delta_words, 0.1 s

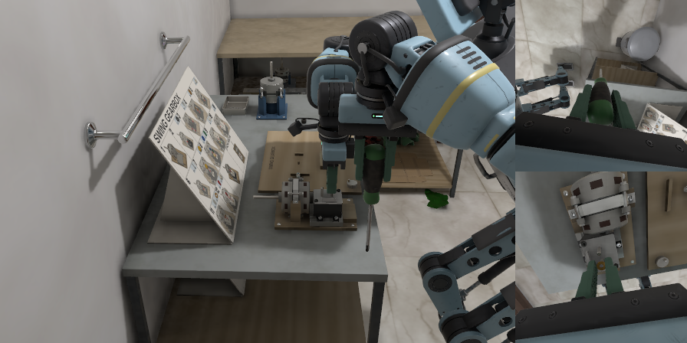R 144 628 991, 0 100 0, 8 0 100, 14. L 166 422 702, 1 100 0, -98 1 17, 31. Base. Camera 721, -2 51 86, 100 3 0

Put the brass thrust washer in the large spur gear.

R down 4 away 1 close 5 L right 0 close 31 B500500500
